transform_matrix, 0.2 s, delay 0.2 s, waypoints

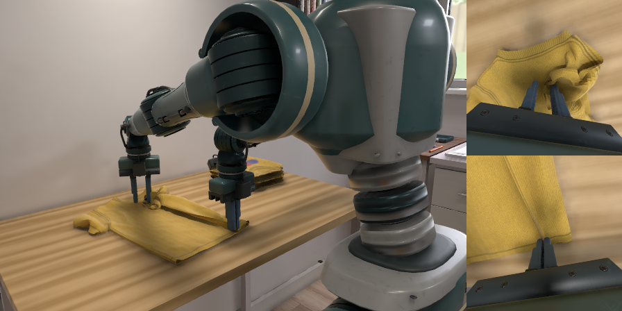R 317 34 822, 0 0 -100, 11 -99 0, 2. L 632 111 826, 0 1 -100, -49 -87 -1, 25. Base. Camera -305 561 1186, 74 -63 -23, -65 -76 -2
right matrix: 0.994 0.109 -0.003 0.317 0.109 -0.994 -0.001 0.034 -0.003 0.001 -1.000 0.822; gripper: 0.002
left matrix: 0.871 -0.490 0.004 0.632 -0.490 -0.871 0.010 0.111 -0.001 -0.010 -1.000 0.826; gripper: 0.025
base: 0.000 0.000 0.000

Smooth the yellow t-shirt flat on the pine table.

right matrix: 0.995 0.103 -0.006 0.316 0.103 -0.995 0.003 0.034 -0.005 -0.003 -1.000 0.823; gripper: 0.004
left matrix: 0.872 -0.490 0.009 0.632 -0.490 -0.872 0.005 0.111 0.006 -0.009 -1.000 0.826; gripper: 0.019
